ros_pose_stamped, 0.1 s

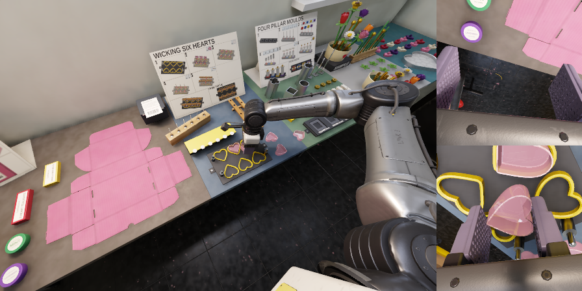R 415 -349 838, -10 8 -99, 78 -62 -13, 44. L 620 407 1043, 0 0 -100, 0 -100 0, 94. Camera 215 -42 1399, 42 -32 -85, -61 -79 0
right_pose: {position: {x: 0.4150, y: -0.3490, z: 0.8376}, orientation: {x: -0.898, y: -0.434, z: 0.029, w: 0.056}}
right_gripper: {position: 0.0437}
left_pose: {position: {x: 0.6200, y: 0.4074, z: 1.0431}, orientation: {x: 1.000, y: 0.001, z: 0.000, w: 0.000}}
left_gripper: {position: 0.0940}

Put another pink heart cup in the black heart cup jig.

right_pose: {position: {x: 0.4276, y: -0.3650, z: 0.8376}, orientation: {x: -0.845, y: -0.534, z: 0.017, w: 0.032}}
right_gripper: {position: 0.0413}
left_pose: {position: {x: 0.6201, y: 0.4072, z: 1.0431}, orientation: {x: 1.000, y: 0.000, z: 0.000, w: 0.000}}
